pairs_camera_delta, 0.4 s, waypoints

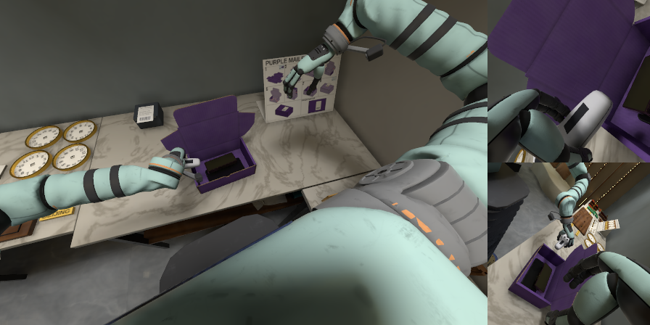R 158 -197 458, -2 52 86, -98 16 -12, 44, tips 13 11 105, 18 68 105, 4 68 105. L -222 5 587, -18 39 91, 13 92 -37, 42, tips 13 -12 104, 18 -65 105, 3 -68 105. Base. Head -26 57. Camera 665, 1 -52 -86

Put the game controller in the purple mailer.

R: position x=+0 y=+0 z=+0 grip=-1 thumb thumb_x=+0 thumb_y=+0 thumb_z=+0 index index_x=+0 index_y=+0 index_z=+0 middle middle_x=+0 middle_y=+0 middle_z=+0 | L: position x=+149 y=-24 z=+36 rotation rx=-6.6 ry=+1.1 rz=-17.6 grip=-15 thumb thumb_x=+1 thumb_y=-23 thumb_z=-5 index index_x=-1 index_y=+13 index_z=-2 middle middle_x=+0 middle_y=+11 middle_z=-2 | base forward=+0 left=+0 turn_left=+0.0 | head pan=+0.1 tilt=+0.0
